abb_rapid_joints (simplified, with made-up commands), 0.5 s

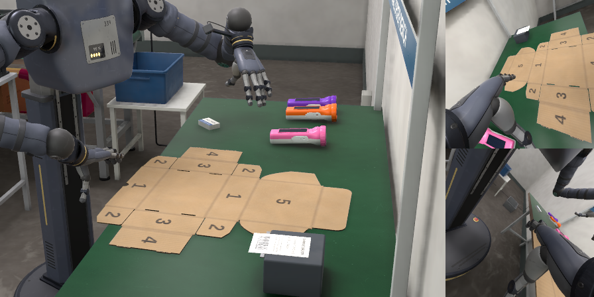R joints 25 74 -67 127 107 -43 -89, 253 -166 765, 5 27 -96, -34 91 23, 96, tips 15 -36 106, 21 130 107, 4 131 108, -13 131 104, -31 124 85. L joints 28 54 -17 130 68 -86 22, 434 213 940, -10 -11 -99, -88 48 4, 96, tips 15 36 106, 25 -130 111, 4 -146 108, -15 -132 110, -36 -120 88. Torso joints 646. Base. Camera 1453 -1186 1478, -57 73 -37, 79 61 -1
T_ROB_R: MoveAbsJ [25.5,74.3,-67.3,127.2,106.6,-42.6,-89.0], v10, fine, tool0;
T_ROB_R: g_MoveTo 96.0;
T_ROB_R: Set_thumb [15.2,-36.3,106.1];
T_ROB_R: Set_index [21.1,129.8,107.2];
T_ROB_R: Set_middle [3.8,130.5,108.3];
T_ROB_R: Set_ring [-12.7,131.0,104.5];
T_ROB_R: Set_little [-30.6,123.7,85.1];
T_ROB_L: MoveAbsJ [27.6,53.6,-16.5,129.9,67.7,-86.2,22.5], v10, fine, tool0;
T_ROB_L: g_MoveTo 96.0;
T_ROB_L: Set_thumb [15.3,35.9,106.2];
T_ROB_L: Set_index [24.6,-130.1,110.6];
T_ROB_L: Set_middle [4.3,-146.4,108.3];
T_ROB_L: Set_ring [-15.1,-131.5,110.2];
T_ROB_L: Set_little [-36.2,-120.3,88.4];
Set_torso [646.3];
Set_base [0.0,0.0,0.0];

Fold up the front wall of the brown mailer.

T_ROB_R: MoveAbsJ [24.3,72.4,-68.2,126.9,103.9,-40.4,-90.0], v40, fine, tool0;
T_ROB_R: Set_thumb [14.6,-36.2,106.4];
T_ROB_R: Set_index [21.1,129.4,107.5];
T_ROB_R: Set_middle [3.8,130.6,108.5];
T_ROB_R: Set_ring [-12.6,131.0,104.4];
T_ROB_R: Set_little [-31.0,124.8,83.5];
T_ROB_L: MoveAbsJ [29.6,39.3,-30.0,120.5,67.6,-81.7,5.8], v300, fine, tool0;
T_ROB_L: Set_thumb [15.3,36.0,106.0];
T_ROB_L: Set_index [24.5,-130.3,110.1];
T_ROB_L: Set_ring [-15.0,-131.5,110.2];
